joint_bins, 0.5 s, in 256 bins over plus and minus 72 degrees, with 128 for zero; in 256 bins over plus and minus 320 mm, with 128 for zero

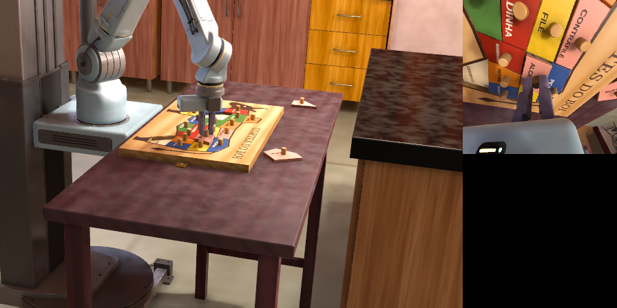R joints 27 29 -8 111 -6 47 9, 455 -254 48, 0 0 -100, 86 50 0, 11. Torso joints 467. Base. Camera 846 -1803 575, -20 92 -35, 97 23 5

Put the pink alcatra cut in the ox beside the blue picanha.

128 129 128 129 129 125 129 30 128 128 128 128
